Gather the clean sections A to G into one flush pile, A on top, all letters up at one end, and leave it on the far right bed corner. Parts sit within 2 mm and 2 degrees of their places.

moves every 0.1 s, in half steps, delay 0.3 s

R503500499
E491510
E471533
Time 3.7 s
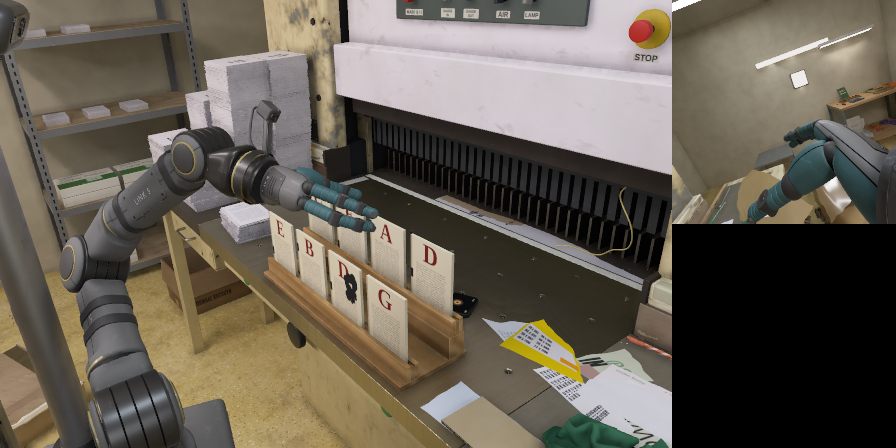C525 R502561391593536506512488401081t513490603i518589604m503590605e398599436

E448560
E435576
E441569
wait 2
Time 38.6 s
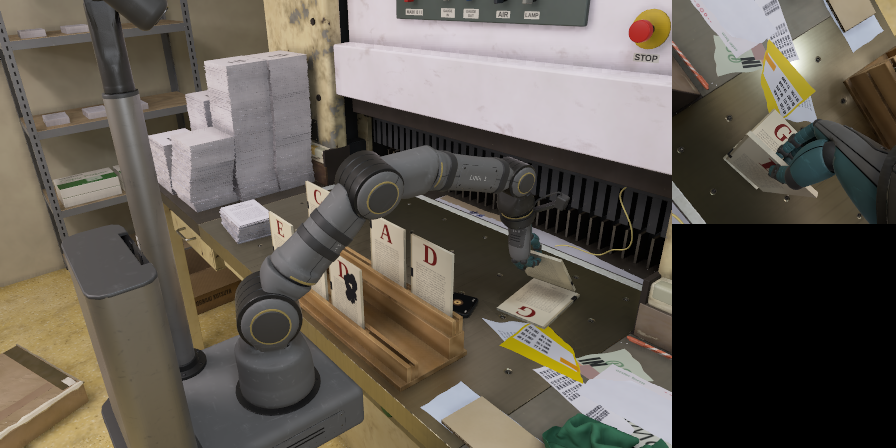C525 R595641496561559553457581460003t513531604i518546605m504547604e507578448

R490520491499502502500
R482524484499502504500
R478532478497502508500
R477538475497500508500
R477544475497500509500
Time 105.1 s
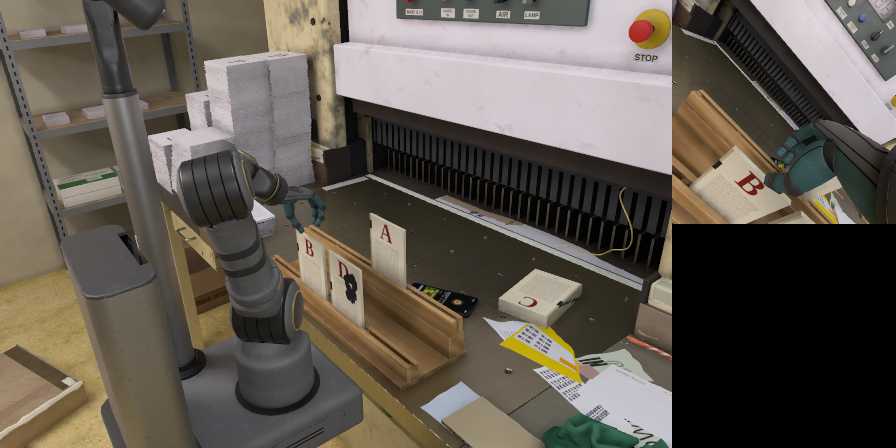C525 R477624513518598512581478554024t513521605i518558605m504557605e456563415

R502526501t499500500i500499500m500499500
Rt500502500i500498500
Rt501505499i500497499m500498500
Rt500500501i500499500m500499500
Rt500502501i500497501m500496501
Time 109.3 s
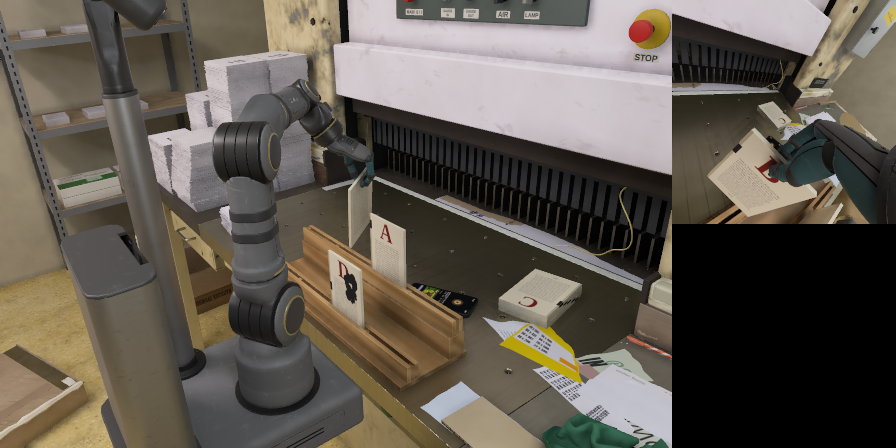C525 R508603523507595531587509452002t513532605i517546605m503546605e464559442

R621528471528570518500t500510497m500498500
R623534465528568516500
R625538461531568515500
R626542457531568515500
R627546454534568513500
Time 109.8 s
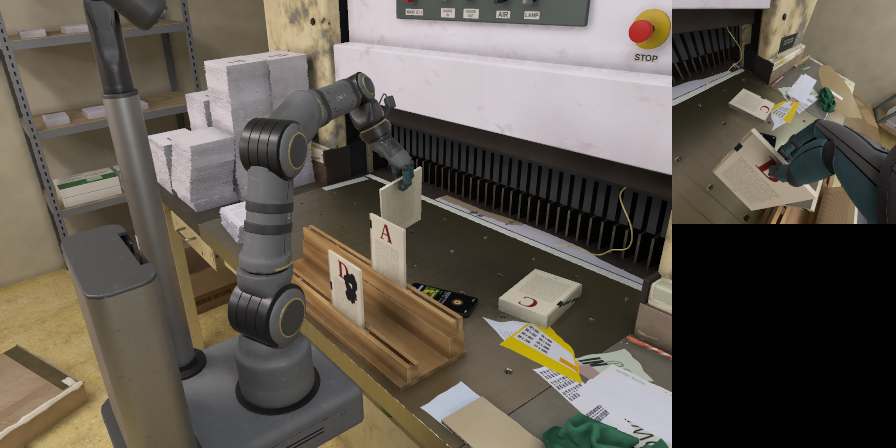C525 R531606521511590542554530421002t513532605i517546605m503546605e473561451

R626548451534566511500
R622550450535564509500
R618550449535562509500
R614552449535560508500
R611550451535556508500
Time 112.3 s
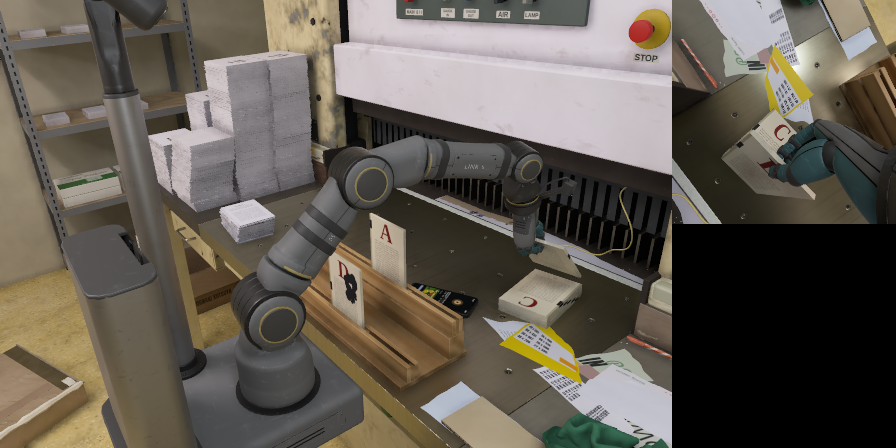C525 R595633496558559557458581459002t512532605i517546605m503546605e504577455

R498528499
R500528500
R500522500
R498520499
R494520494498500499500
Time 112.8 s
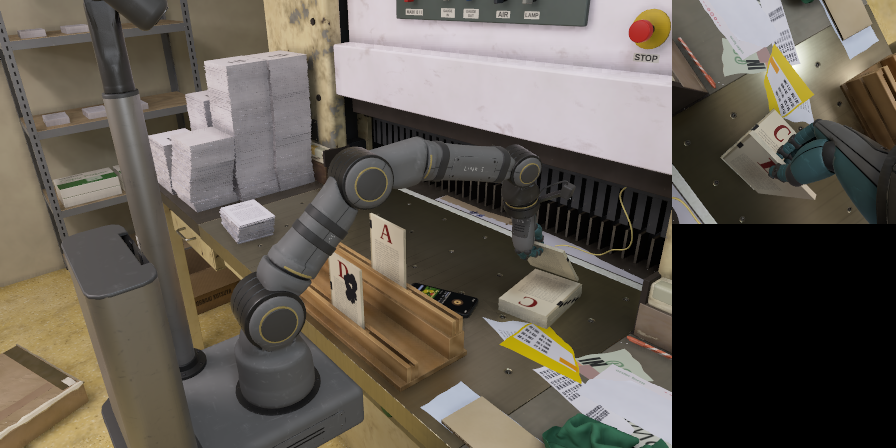C525 R595636496558559556458581458002t512532605i517546605m503546605e504577455

R487524487497500501500
R481534481494500504500
R476544477494502506500
R475554475493502508500
R475558475491502508500t501508497i500497499m501498499
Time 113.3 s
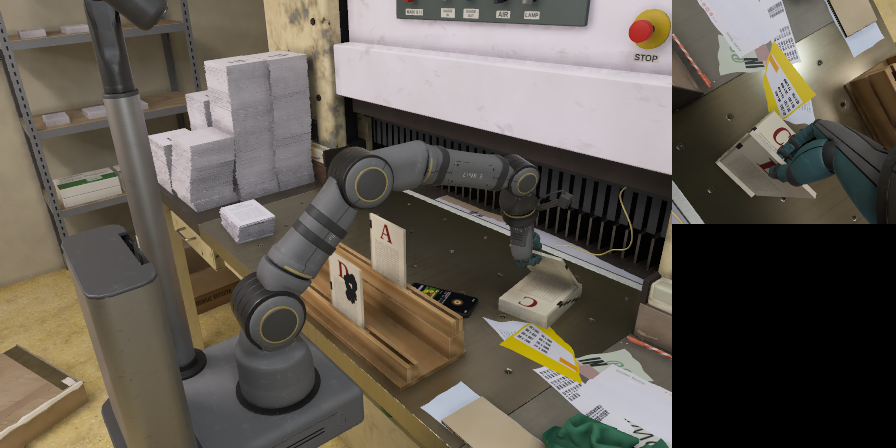C525 R594640495558559556458580458002t512532605i517546605m503546605e504577455

R480554479491500510500t500503499i500499500m500499500
R484548484490500511500t500499500i500500499m500500499
R489542488487500513500t500498500i500500499m500500499
R492536491487502513500t500497500i500501499m500501499
R496530494485502514500t500497500i500502500m500502500
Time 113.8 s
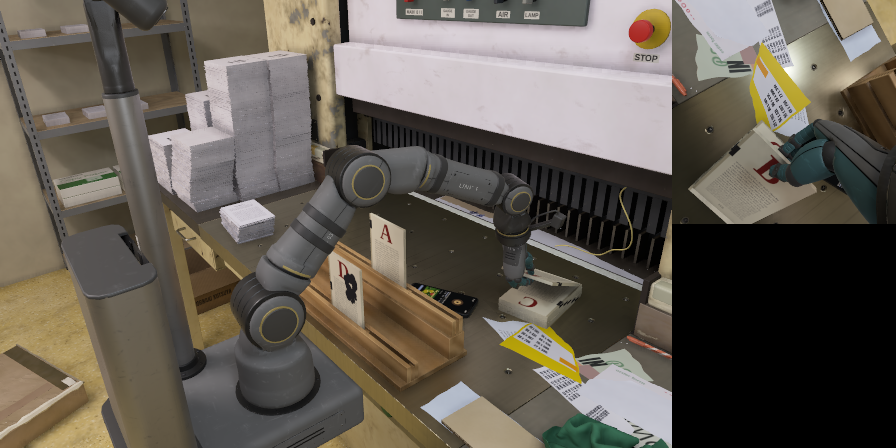C525 R590650491555565552454576454003t512532605i518547606m503548606e503576455

R499524497484500516500t500494500i500505500m500505500
R500520500484500518500t500488500i500511500m500511500
R502518501484500518500t501486500i500518500m500514500
R502514501486500516500t501484500i499523498m500516500
R500512500487500513500t500486500i500520498m500514500
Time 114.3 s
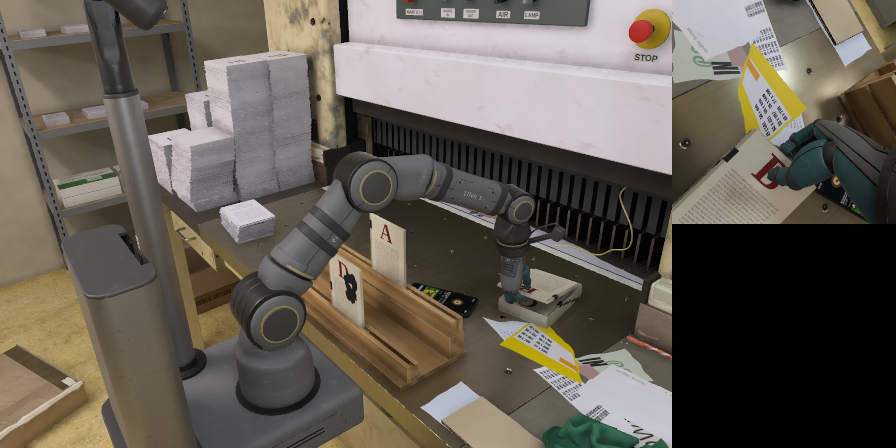C525 R588658489549574546448567448011t512528605i518551605m503551605e507580458

R500510500491500510500i500507500m501511500
R500510500494500506500t500496499i500499501m501507499
R502510501496500505500i500495501
R500510500m500502499
R500510500501500503500m500498500
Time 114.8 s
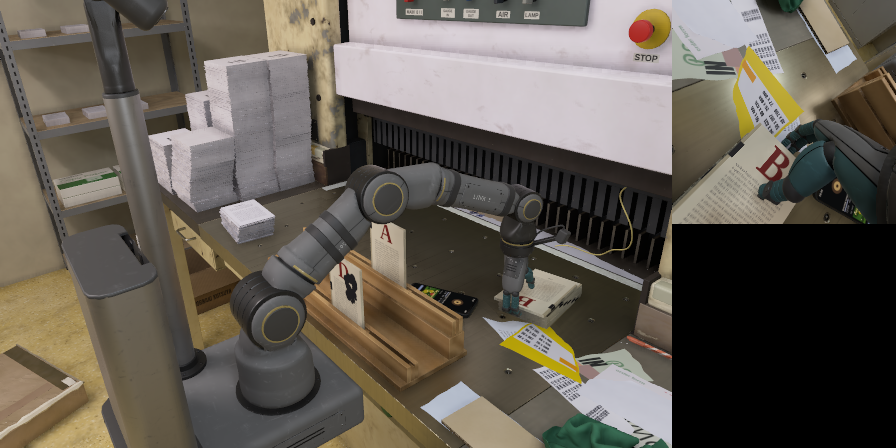C525 R588661489541583538441556442055t512507605i517577604m503572606e511587461

R501510498
R497506495503500499500
R494504492503500497500m500498500
R489500488506500496500
R487498487506500494500
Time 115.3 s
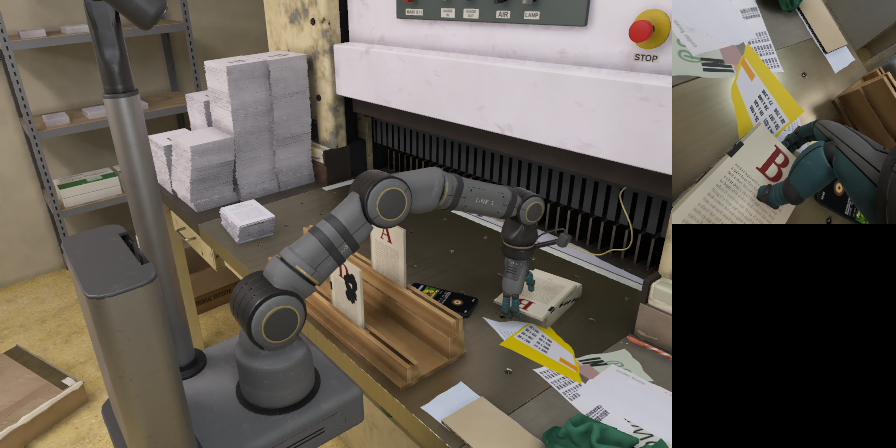C525 R588663489539584537440554441055t513506604i517573605m504574605e512590462

R489496488
R494498494503500497500
hold
hold
hold
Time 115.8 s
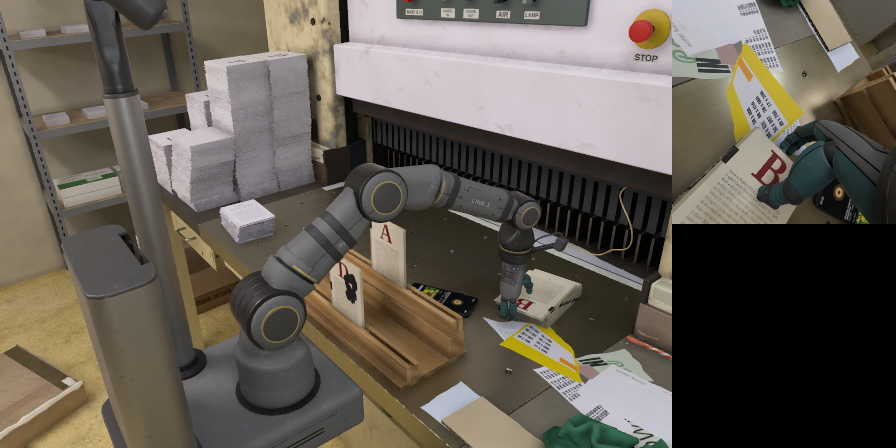C525 R586664487542582540441558443054t513506604i517573605m504573605e510585460

R491486508500490500500
R484478518500482500500
R480476523500478500500
R482486522500480500500
R490494518502486501500
R497498514
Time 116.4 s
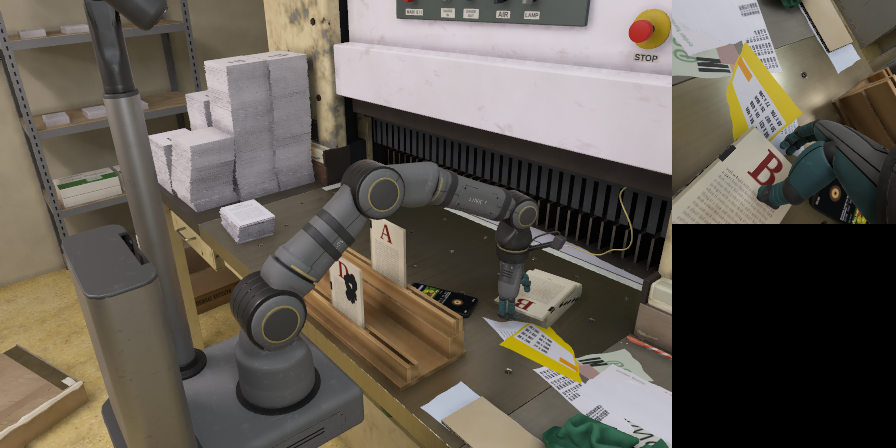C525 R585662488541581542444559441054t513506604i517573605m504572605e509584460

R505498510
R510500509
R511500510
R511500510
R511500510
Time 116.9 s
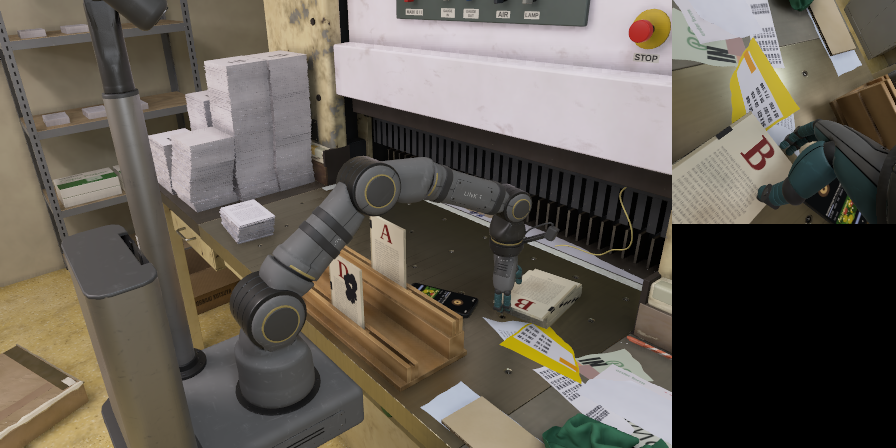C525 R583660492536581546449559437054t513506604i517573605m504572605e508583460

R510498509
R510498508
R510500508
R508500507
R508500507
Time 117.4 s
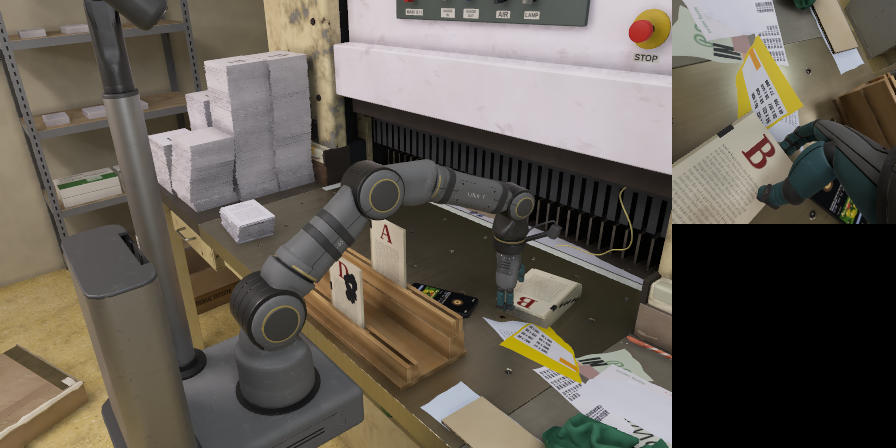C525 R585661494536581546449559437054t513506604i517573605m504572605e509585461

hold
R505498504
hold
hold
hold
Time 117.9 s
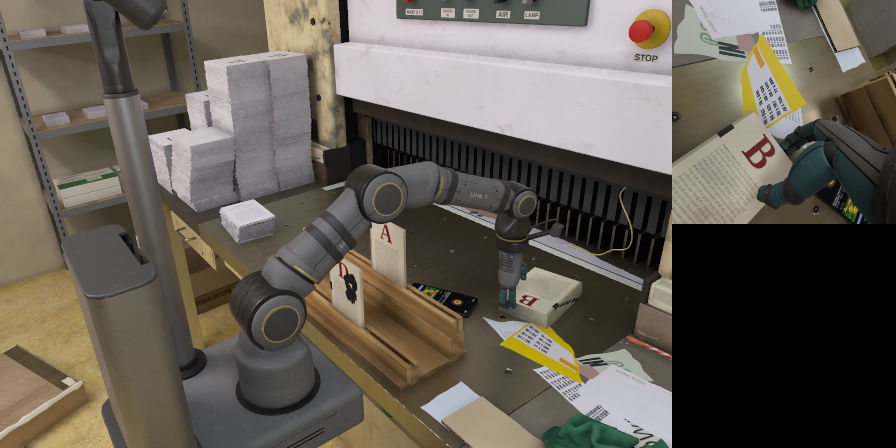C525 R586660495536581546449559437054t513506604i517573605m504572605e511587462

hold
R497496497
R492490493498498499500
R486478491495492496500
R479464493489486494500t500504500i500497500m500497500
R472452497482476490500t500509500i500491500m500492500
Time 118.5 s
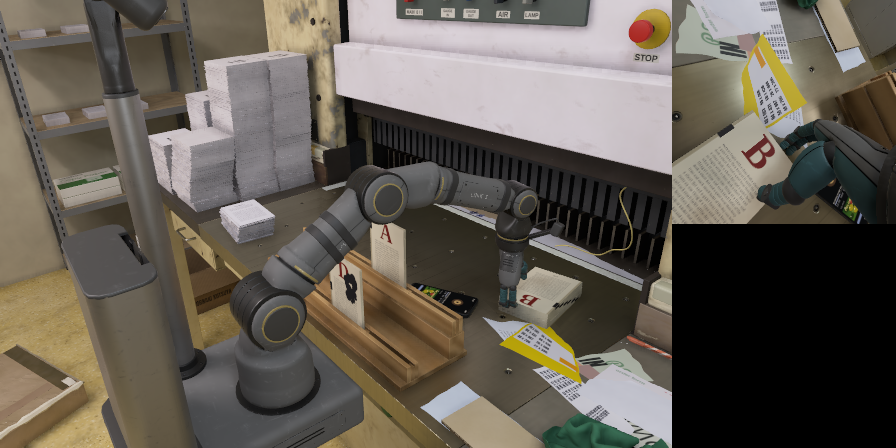C525 R586660495536581546449559437054t513506604i517573605m504572605e511588462

R464448501477468488500t500513500i500488500m500488500
R456446504471460486500t500511500i500489500m500488500
R452444505470454484500t500503500i500498500m499500500
R449442506466448480500t500499500i500499500m500499500
R445442507467444479500t500502500i500498500m500497500
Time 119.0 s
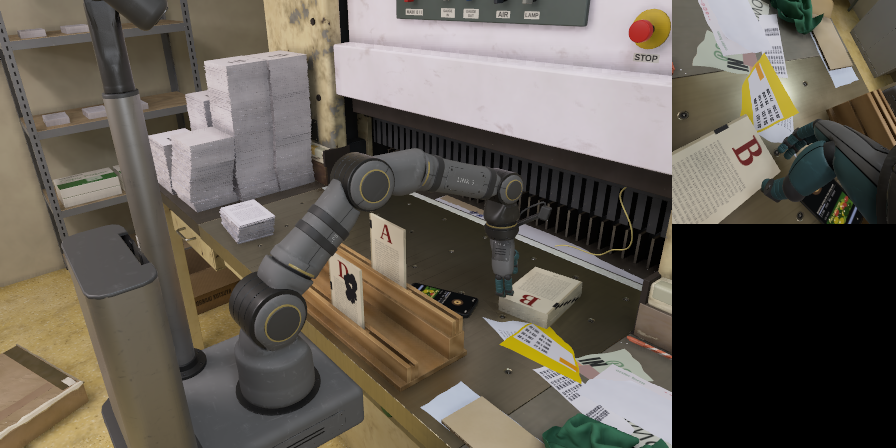C525 R581653494535583543462555426035t513516604i517563605m504563605e505581462

R442442508465442478500m500497500
R440442510468438477500t500501500i500499500
R437442511468436477500t500501500i500499500
R436442510470434475500t500505499i500496499m500498499
R434442510470434475500t500501500i501500500m500500501
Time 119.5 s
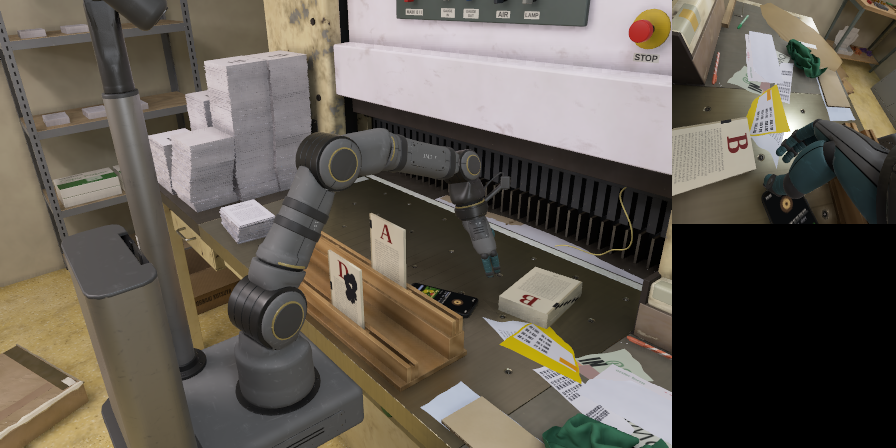C525 R571642496532587536499539408027t513520604i517559605m504559605e492571462

R434444510472432476500t500504500i500498500m500499500
R434444510473432479500t500499501i500501501
R434446508475432479500m500499500
R434446508475432481500i500501500
R434448508475430481500t500499500
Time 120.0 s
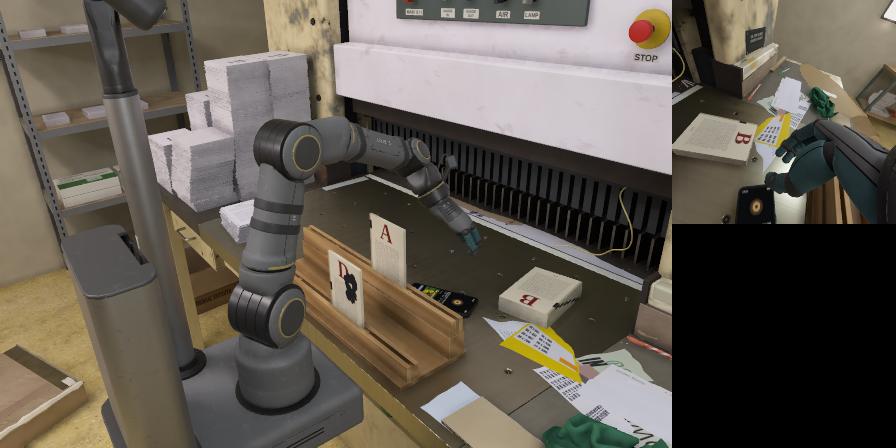C525 R558631498532589533545516412023t513523604i518557605m504558605e477563453

R434450508475430481500
R434452508476430484500
R437456506475430485500
R439458505475430485500
R441462506473428485500
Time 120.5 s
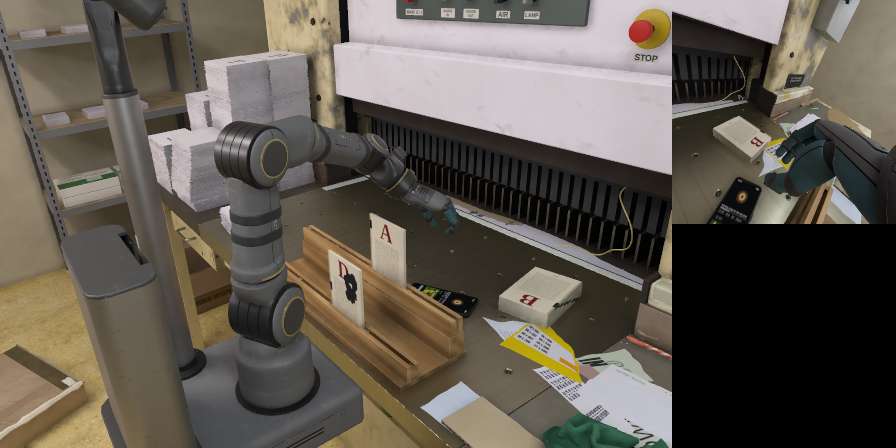C525 R545620499529590532581495442024t513521605i518558605m504558605e465559438

R442464504473428485500
R444468503473430487500
R446472503472432489500
R449478502472434489500
R451482503472436489500
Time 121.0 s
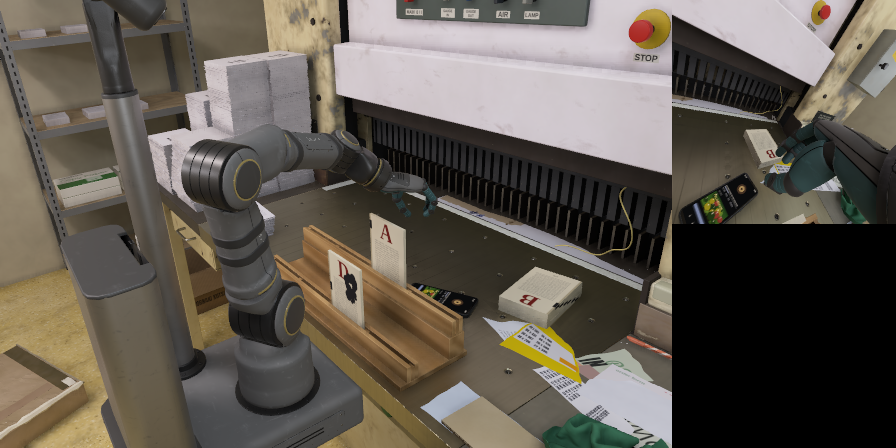C525 R532613500523593528597479489024t513521605i518558605m504558605e457561422

R456488500472442489500
R461492502474448489500
R468494500478456491500
R475496500484466492500
R484498499489478496500
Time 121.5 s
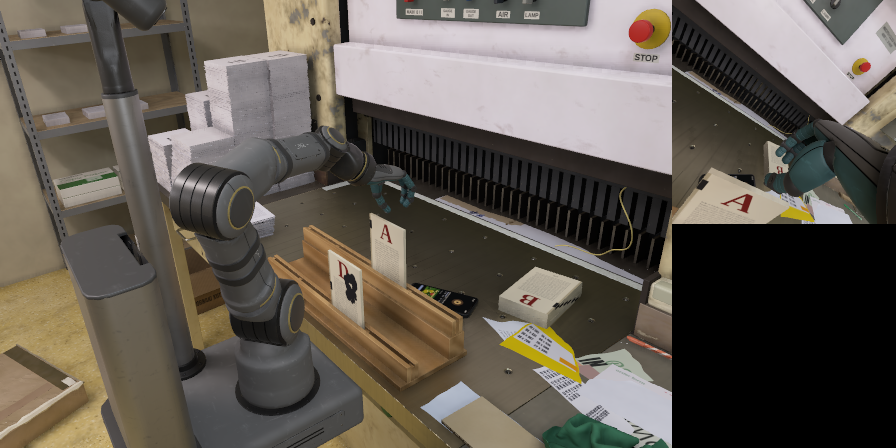C525 R522609500521596520590473535024t513521605i518558605m504558605e456565410

hold
hold
R502500501
hold
hold
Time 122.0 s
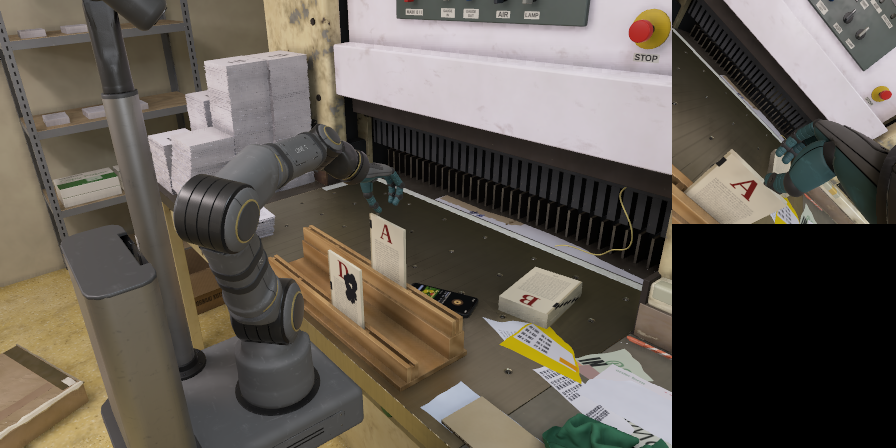C525 R517608500521597514581474553024t513521605i518558605m504558605e458567405

hold
hold
R504500501
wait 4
R504520499
R506538500500498500500
R504556499e497496508
R504560501t500504500i500498500m500497500e497496509
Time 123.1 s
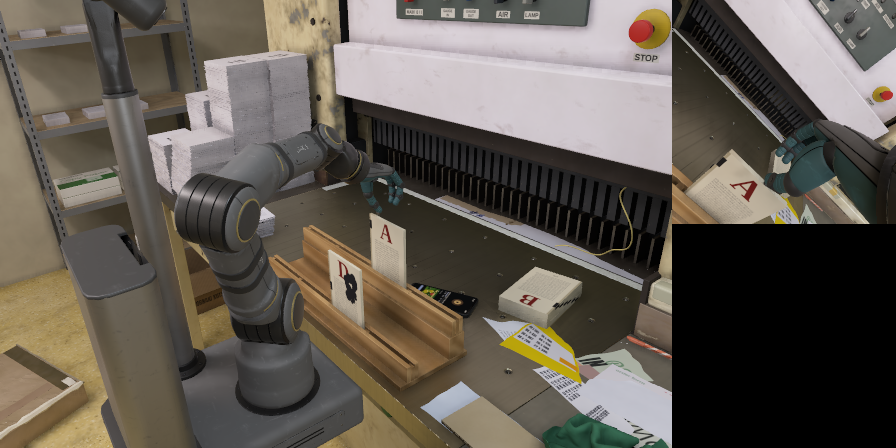C525 R518608500521597514581474553024t513521605i518558605m504558605e458567405

R502554501i500499500m500499500e496496511
R502542501t500507498i500496499m500498499e494496511
R502526501t500501500i500499500m500499500e496496507
Rt500503499i500498500m500498500e499498504
Rt500499501i500500501
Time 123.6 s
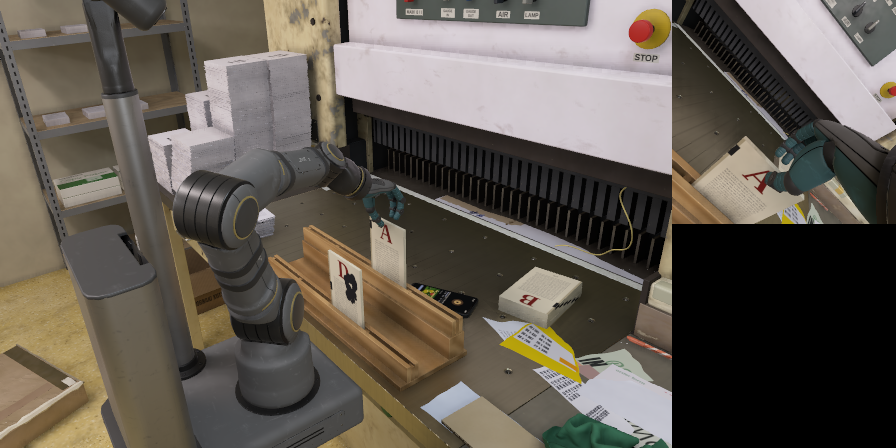C525 R518617500521597514580474554021t513523605i518557605m504556605e458567406

Rt500501500i500499500
Rt500505499i500496499m500498499
Rt500503500i500495500m500495500
Rt500503500
Rt500502501i500496501m500496501
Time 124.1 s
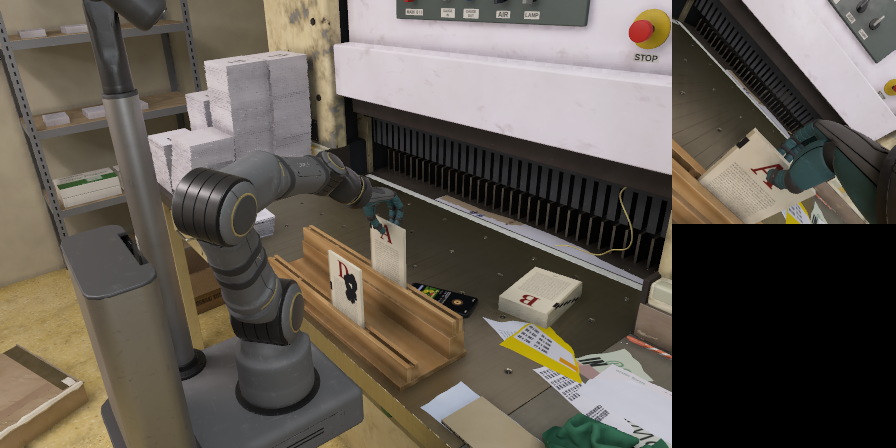C525 R518621500521597515580474554015t513526604i517554605m504554605e457566407

Rt500503500i500495500m500495500
Rt500503500i500494500m500495500
Rt500501500i500493499m500494499
Rt500504499i500497499m500499499
Rt501509497i500496498
